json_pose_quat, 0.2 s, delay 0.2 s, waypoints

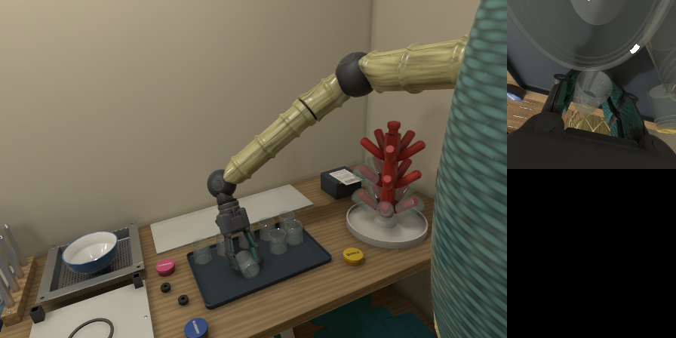R 689 -17 36, -48 15 -86, -30 -96 0, 51. Camera 72 430 673, 70 -58 -42, -67 -74 -9
{"arm": {"position": [0.689, -0.017, 0.036], "rotation": [0.038, -0.955, 0.145, 0.258], "gripper": 0.051}}

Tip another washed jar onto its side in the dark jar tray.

{"arm": {"position": [0.689, -0.017, 0.035], "rotation": [0.036, -0.955, 0.145, 0.256], "gripper": 0.065}}
